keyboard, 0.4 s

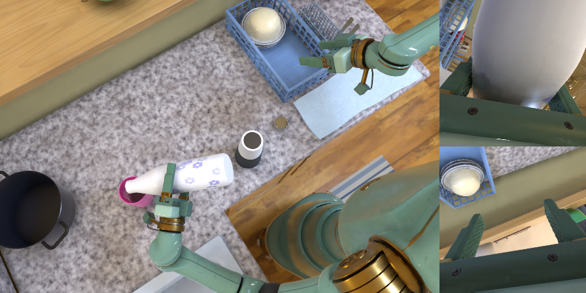R 245 783 488, -63 65 43, -70 -24 -67, 79. L -106 874 194, 13 -10 99, -35 -94 -5, 79. Camera 1110, 0 96 29, 100 0 0

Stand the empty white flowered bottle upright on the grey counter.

L> a8 r12 s1 l5 x10
